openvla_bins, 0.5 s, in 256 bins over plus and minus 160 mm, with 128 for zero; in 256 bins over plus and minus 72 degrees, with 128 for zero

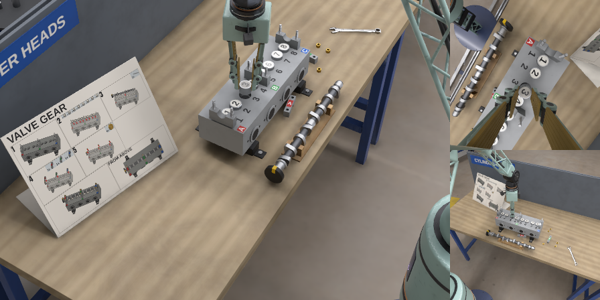R 58 -195 1885, 0 67 74, -99 -9 9, 33. Camera 1438, 0 -67 -74

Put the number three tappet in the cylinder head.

128 131 131 128 128 128 0
